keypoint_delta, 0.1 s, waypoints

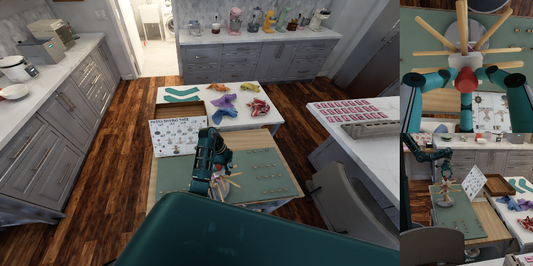R 101 696 355, 0 100 0, -94 0 33, 31, tips 0 -24 151, 20 12 152, -21 12 152. Base. Head -75 50. Camera 1003, 0 77 64, 100 0 0

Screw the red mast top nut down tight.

R500499500506500503495500499t500499500i501500500m499500500 B500500500 E501500
